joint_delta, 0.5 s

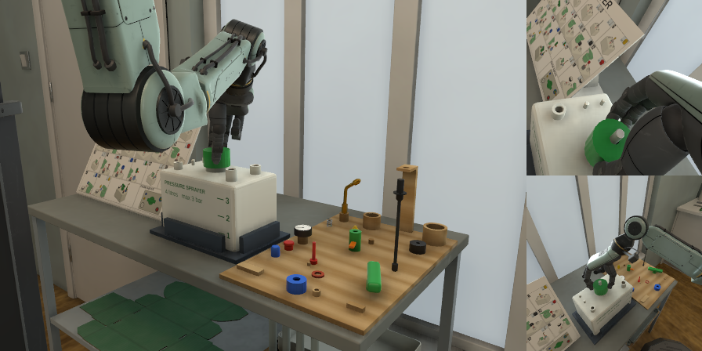R joints -74 7 104 22 -80 -19, 125 515 191, -16 -3 -99, -14 99 -1, 51, tips 19 21 149, 31 92 150, 8 92 150, -13 50 70. Torso joints 813. Base. Camera 301 -458 385, -7 97 -24, 100 7 -1

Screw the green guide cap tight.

R391450560217551939485t501515498i499491499m499493498r500503498 B500500500
